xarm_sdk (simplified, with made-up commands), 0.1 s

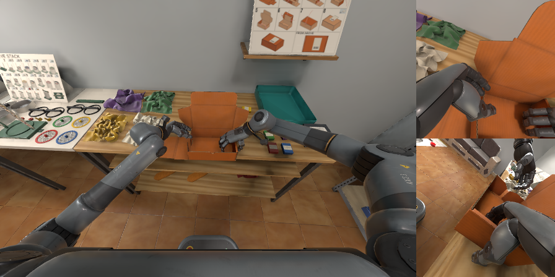R 543 -118 817, 1 4 -100, 2 100 4, 68, tips 17 5 123, 27 88 124, 6 89 124, -16 89 121. L 571 96 906, 11 -79 -61, -93 -31 22, 33, tips 17 -21 124, 26 -72 126, 6 -69 126, -15 -73 122. Base. Head 0 50. Camera 123 1 1398, 64 0 -76, 0 -100 0
right.set_servo_cartesian([543.3, -117.8, 817.1, 177.7, 0.6, 179.1])
right.set_gripper_position(598)
right.move_thumb(17.0, 4.8, 123.3)
right.move_index(27.4, 88.3, 124.5)
right.move_middle(5.6, 89.3, 124.5)
right.move_ring(-16.3, 88.8, 120.8)
left.set_servo_cartesian([570.6, 96.2, 906.3, 159.7, -49.8, -55.9])
left.set_gripper_position(296)
left.move_thumb(16.7, -20.8, 124.4)
left.move_index(25.8, -71.9, 126.1)
left.move_middle(5.6, -69.4, 125.6)
left.move_ring(-14.9, -73.0, 122.1)
base.move(0.0, 0.0, 0.0)
head.move(0.1, 50.1)

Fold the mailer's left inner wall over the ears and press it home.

right.set_servo_cartesian([541.7, -119.6, 803.7, 179.0, -0.2, 179.3])
right.set_gripper_position(632)
right.move_thumb(16.8, 5.0, 123.3)
right.move_index(27.5, 88.3, 125.3)
right.move_middle(5.6, 96.0, 126.3)
right.move_ring(-16.3, 89.0, 120.8)
left.set_servo_cartesian([549.3, 143.1, 918.9, 146.3, -53.7, -39.8])
left.set_gripper_position(453)
left.move_thumb(17.1, -12.2, 123.8)
left.move_index(26.8, -80.9, 125.1)
left.move_middle(5.6, -81.4, 124.5)
left.move_ring(-15.3, -80.9, 121.2)
